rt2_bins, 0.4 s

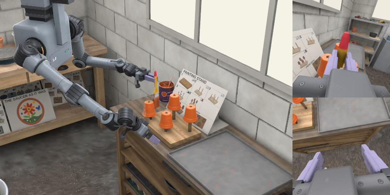R 734 -297 1177, 38 52 -76, 80 -59 0, 94. L 531 339 1158, 94 -35 0, -35 -94 0, 20. Base. Camera 1303 -1848 2300, -31 82 -48, 94 35 -1

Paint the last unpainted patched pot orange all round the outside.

0 128 128 128 128 128 128 0 129 133 169 128 129 129 255 128 128 128
